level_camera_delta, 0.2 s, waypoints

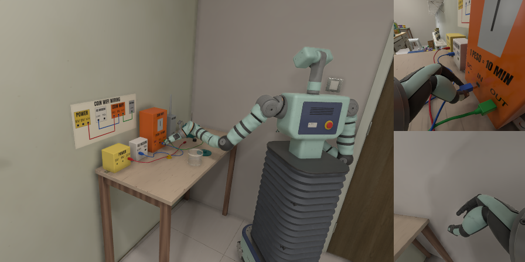R 624 500 1541, -76 50 42, 48 0 88, 17, tips 13 19 104, 13 60 105, 5 37 63. L -167 587 1368, -63 70 34, 47 0 88, 5, tips 13 -27 104, 13 -50 105, 5 -38 53. Base. Camera 641, 2 33 94, 100 -7 0

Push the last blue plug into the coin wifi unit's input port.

R500500500500500500499t500500500i500500500m500500500 L497501502500500500495t500493498i501507498m500500501 B500500500
